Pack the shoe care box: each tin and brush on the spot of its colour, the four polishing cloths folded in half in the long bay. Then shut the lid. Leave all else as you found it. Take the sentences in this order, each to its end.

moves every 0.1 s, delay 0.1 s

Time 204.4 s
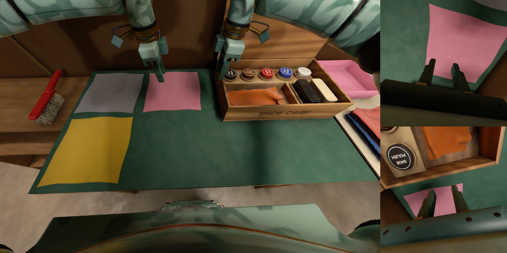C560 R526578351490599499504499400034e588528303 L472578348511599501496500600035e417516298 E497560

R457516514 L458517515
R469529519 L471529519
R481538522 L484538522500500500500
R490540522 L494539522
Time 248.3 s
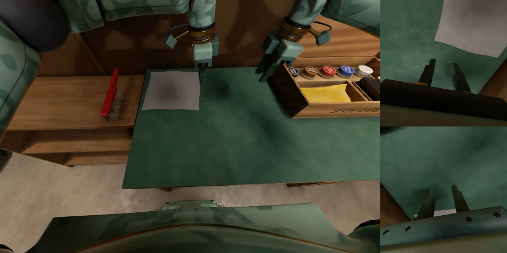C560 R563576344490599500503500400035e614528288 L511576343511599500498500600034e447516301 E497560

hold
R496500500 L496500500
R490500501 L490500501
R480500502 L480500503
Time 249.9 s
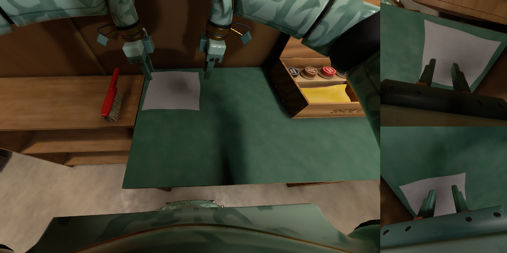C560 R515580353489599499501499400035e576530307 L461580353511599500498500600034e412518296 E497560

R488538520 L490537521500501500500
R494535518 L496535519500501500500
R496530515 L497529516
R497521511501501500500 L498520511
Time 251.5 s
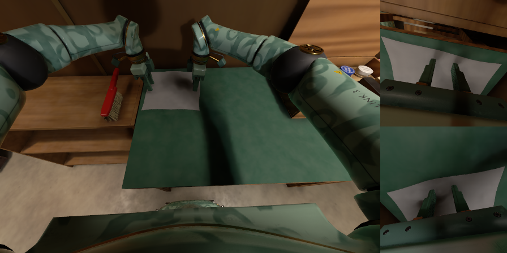C560 R507606364490599499499499400035e557544308 L454606365510599499501501600034e421535301 E497560

hold
R500501500
hold
hold
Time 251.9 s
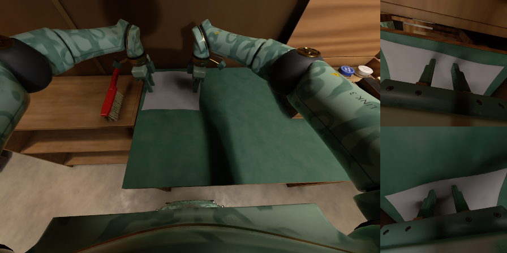C560 R507608364490599499498499400035e557545308 L454608365510599499501501600034e422536301 E497560

L500500499
R500500499 L500501499
R500502499 L500502499
R500503499 L501503499
R499504499
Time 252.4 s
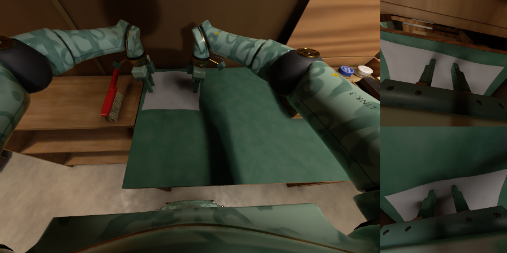C560 R507608365490599499498499400035e557545308 L454608365510599499501501600034e422536301 E497560

R499504499499500500497
R499503499499500500490
L501504499
R500503498499500501509
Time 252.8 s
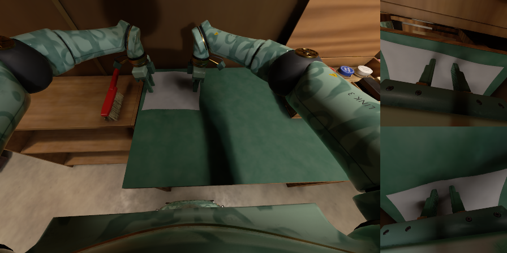C560 R507608365490599500498500400025e556546308 L454608366510599500501500600034e422537301 E497560

R500503497 L500503498
R500503497 L500503497499501500494
R500503497499500500494 L500503496
R500503496499500500490 L501503494498500499494
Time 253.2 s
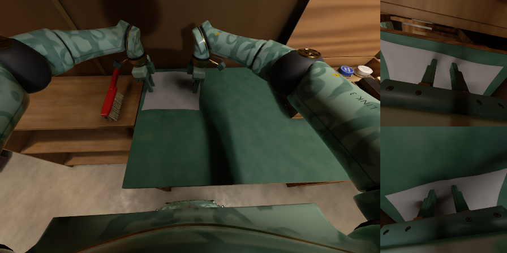C560 R507608364489599500498500400034e557546308 L454608365510600500502500600029e421536301 E497560

R500503495 L501503494
R500503494499500500493 L500503494499500500495
R500503493 L500503494
R500503494499500500495 L500503494499500500494
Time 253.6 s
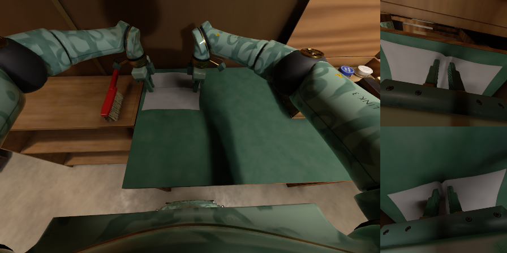C560 R507608363489599500498500400019e559546308 L454608364510599500502500600019e420536301 E497560

R500503494 L500503494
R500503494498500500496 L499503494498500500495
R500503494 L499503494
R500503494499500500497 L499503495499500500497
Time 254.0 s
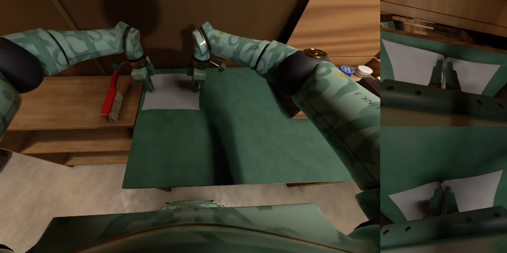C560 R507608362489599500499500400011e560546308 L454608363511599499502500600009e418536300 E497560

R499503494 L499503495
R500503494499500500495 L499503495
hold
R500504497
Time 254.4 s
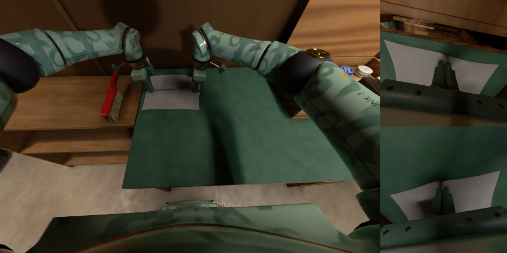C560 R507608361489599500499500400002e562546308 L454608362511599500502500600003e417535300 E497560

L499503497499500501495
R500503497
hold
hold
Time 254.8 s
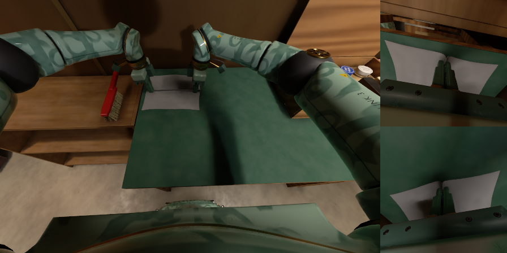C560 R507608361489599500499500400002e562546308 L454608361510599500502500600002e417535300 E497560

hold
L499504498499500500500
hold
L499503498
R500504498
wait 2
R500501498 L499500498
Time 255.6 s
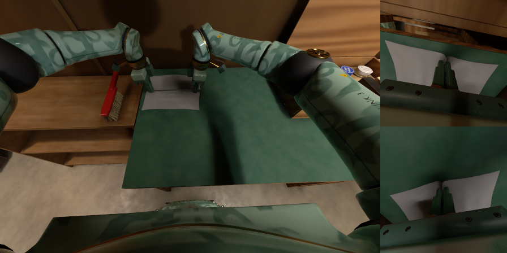C560 R507608361489599500499500400002e562546308 L454608361511599500502500600002e417535300 E497560

R500497498 L499497498
R500490498 L500489498
R500481499 L500480499
R500472499 L500472499
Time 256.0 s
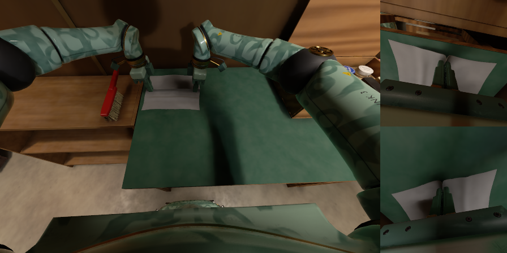C560 R507604360489599499499499400002e563543308 L454604361510599499502501600002e416533299 E497560

R500467499499500499500 L500467500500499500500
R500462500 L500463500
R500459499 L501460499
R505459495 L505459494
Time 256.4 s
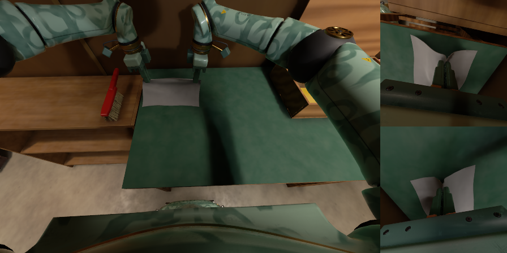C560 R507592360490599499499499400002e563537308 L454592361511599499501501600002e415527299 E497560

R511462490500499500500 L511462489
R520472483 L520473481500499501500
R527483476 L527484476
R532493473500499500500 L530493472500499500500
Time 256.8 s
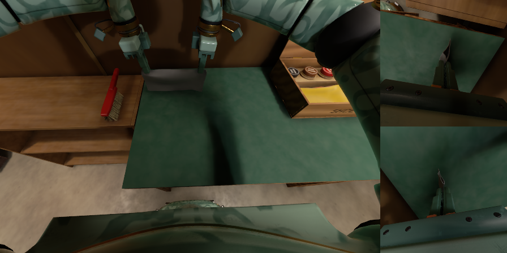C560 R513578355490599499499499400002e570528308 L460578355510600500500500600002e415518297 E497560

R532497472 L531496471
R532499472 L531498470
R532499472 L531499471500499500500
R532499472499499499500 L532499471
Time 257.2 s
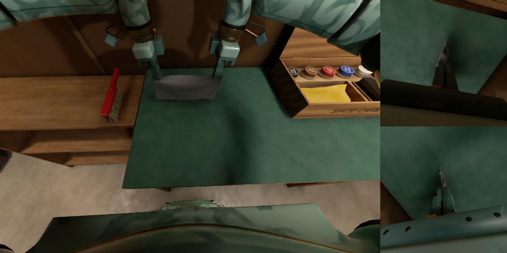C560 R526577344489599500500500400002e588527303 L473577344510599500499500600002e414515296 E497560

R532499472 L532499470
R532499472499499500500e534505481 L531499470
R531499472 L531499471499499500500
R532499472499499500500 L532498471
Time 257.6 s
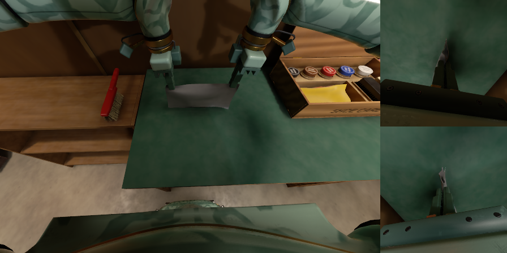C560 R538576333489599500502500400002e603528296 L487577332510600500498500600002e418513297 E497560

R532499472 L532498471500499500500
R532499472 L531498471
R531499472499499499500 L531499471
R529499474 L529499473500499499500
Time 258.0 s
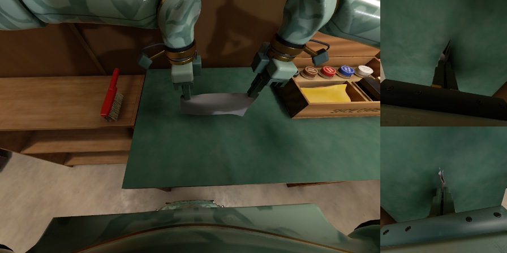C560 R551576321489599499502500400002e617529285 L500576320509600500497501600002e426512299 E497560

R526499476 L526499475
R521499480 L521499479
R517499485 L517499484
R512499490 L511499489
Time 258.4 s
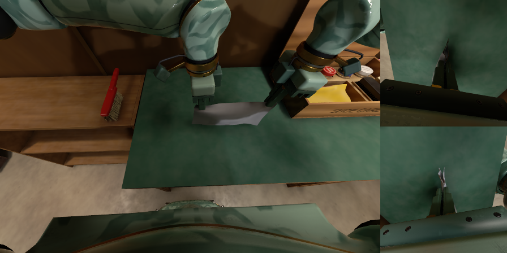C560 R561575312490599499503499400002e626529274 L510576310510599500496501600002e433512300 E497560

R507500493 L507500493
R503500496500499500500 L503500497
hold
hold
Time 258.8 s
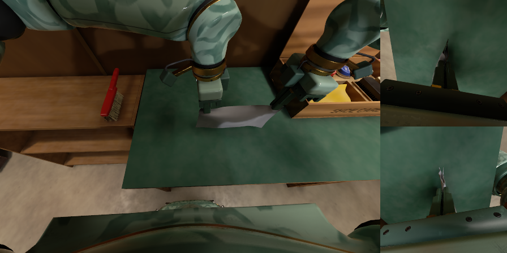C560 R564575310490599499504499400002e628529270 L513576308510599500496501600002e437512300 E497560

L500499499
hold
hold
hold
hold
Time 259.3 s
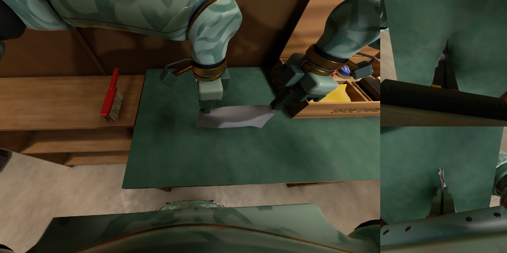C560 R564575310490599498504499400002e628529270 L513576308510599500496501600002e437512300 E497560

hold
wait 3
B500499500
B500494500
B500487500
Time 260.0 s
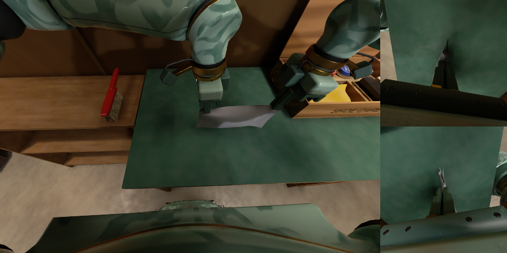C560 R564575310490599498504499400002e629529270 L513576308510599500496501600002e437512300 E497560

R501500500 B500479501
B500472501
B500465501
B500459500
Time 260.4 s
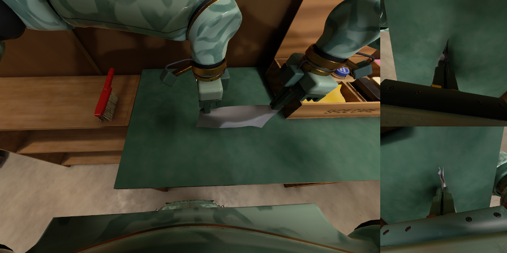C560 R564575310490599498504499400002e629529270 L513576308510599500496501600002e437512300 E497560

R501500499 B500453500
B499448501
B499445501
B500442501
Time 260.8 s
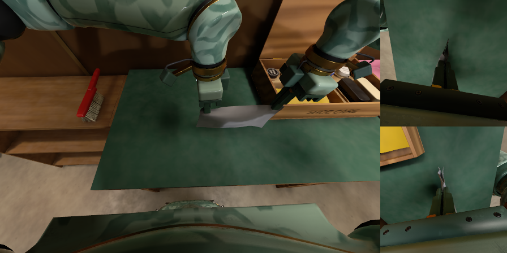C560 R564575310490599498504499400002e629529270 L513576308510599500496501600002e437512300 E497560

B500439501
B500437501
B500437501
B500438501
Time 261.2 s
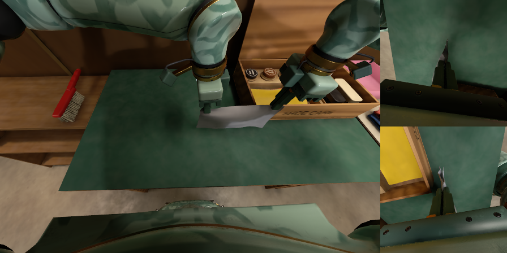C560 R564576310490599498504499400002e628529270 L513576308510599500496501600002e436512300 E497560

B499439501
B499441501
B500444501
B500449501
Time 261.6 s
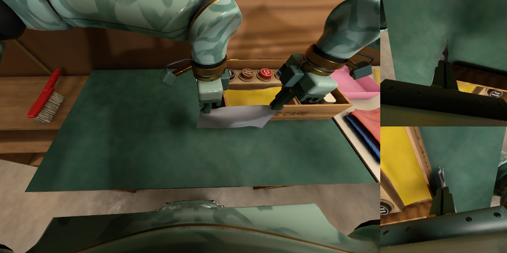C560 R564575310490599498504499400002e628530270 L513576308510599500496501600002e436512300 E497560

B500454501
B500459500
B500465500
B500472500
